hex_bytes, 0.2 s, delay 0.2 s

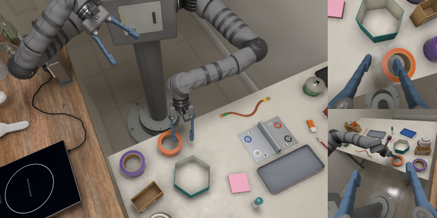R -188 702 661, 66 64 -40, -56 7 -82, 124. L 13 1032 452, 2 87 -48, -100 0 -3, 60. Camera 1115, -6 87 50, 100 7 0

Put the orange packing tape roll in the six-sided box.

8008008008008008000007C07FB88380080080084B
